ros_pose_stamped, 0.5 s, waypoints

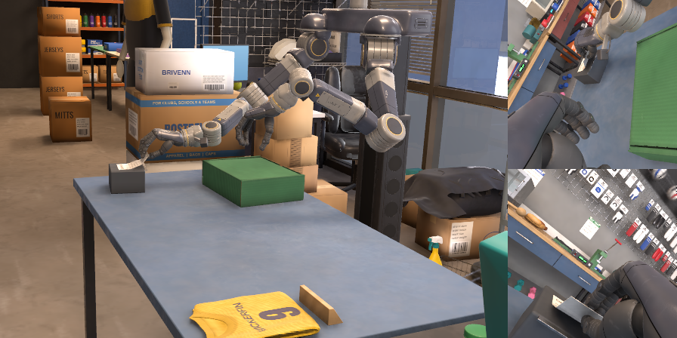R 762 -102 911, 69 -12 -71, 70 -9 70, 0, tips 15 41 123, 21 52 124, 4 53 123, -12 51 120, -28 53 109. L 522 226 1003, 18 -1 -98, -59 80 -12, 40, tips 15 -19 125, 21 -74 126, 4 -75 125, -13 -75 122, -28 -77 109. Base. Camera 1347 1957 1385, -42 -88 -23, -91 42 3
right_pose: {position: {x: 0.7622, y: -0.1021, z: 0.9109}, orientation: {x: 0.699, y: 0.605, z: 0.239, w: 0.296}}
right_gripper: {position: 0.0000}
right_thumb: {thumb_x: 0.0149, thumb_y: 0.0414, thumb_z: 0.1228}
right_index: {index_x: 0.0206, index_y: 0.0522, index_z: 0.1242}
right_middle: {middle_x: 0.0038, middle_y: 0.0530, middle_z: 0.1230}
right_ring: {ring_x: -0.0122, ring_y: 0.0506, ring_z: 0.1203}
right_little: {little_x: -0.0277, little_y: 0.0530, little_z: 0.1094}
left_pose: {position: {x: 0.5219, y: 0.2260, z: 1.0029}, orientation: {x: -0.316, y: 0.944, z: -0.035, w: 0.084}}
left_gripper: {position: 0.0404}
left_thumb: {thumb_x: 0.0151, thumb_y: -0.0189, thumb_z: 0.1247}
left_index: {index_x: 0.0208, index_y: -0.0740, index_z: 0.1255}
left_middle: {middle_x: 0.0038, middle_y: -0.0746, middle_z: 0.1250}
left_ring: {ring_x: -0.0127, ring_y: -0.0750, ring_z: 0.1221}
left_little: {little_x: -0.0276, little_y: -0.0773, little_z: 0.1089}
base: {forward: 0.0000, left: 0.0000, turn_left: 0.000}

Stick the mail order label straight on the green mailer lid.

right_pose: {position: {x: 0.7652, y: -0.1018, z: 0.9163}, orientation: {x: 0.700, y: 0.609, z: 0.234, w: 0.290}}
right_thumb: {thumb_x: 0.0139, thumb_y: 0.0494, thumb_z: 0.1198}
right_index: {index_x: 0.0202, index_y: 0.0450, index_z: 0.1209}
right_middle: {middle_x: 0.0047, middle_y: 0.0490, middle_z: 0.1210}
left_pose: {position: {x: 0.5214, y: 0.2253, z: 1.0032}, orientation: {x: -0.316, y: 0.944, z: -0.035, w: 0.084}}
left_gripper: {position: 0.0401}
left_thumb: {thumb_x: 0.0152, thumb_y: -0.0189, thumb_z: 0.1247}
left_index: {index_x: 0.0207, index_y: -0.0735, index_z: 0.1249}
left_middle: {middle_x: 0.0038, middle_y: -0.0745, middle_z: 0.1248}
left_ring: {ring_x: -0.0127, ring_y: -0.0758, ring_z: 0.1220}
left_little: {little_x: -0.0276, little_y: -0.0771, little_z: 0.1089}
base: {forward: -0.0008, left: -0.0004, turn_left: 0.000}
